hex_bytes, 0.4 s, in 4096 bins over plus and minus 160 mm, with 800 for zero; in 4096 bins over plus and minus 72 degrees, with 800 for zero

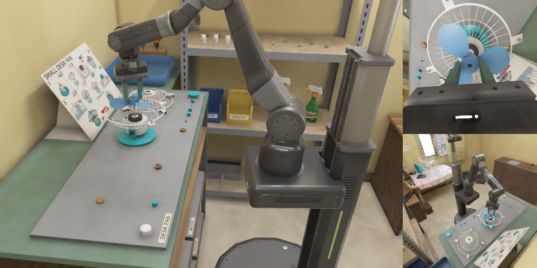R -242 542 1190, 0 100 0, -93 0 -37, 39. Base. Camera 1578, 1 51 86, 100 -1 0

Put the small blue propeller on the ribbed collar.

80980184B8017F3800BC1800800800
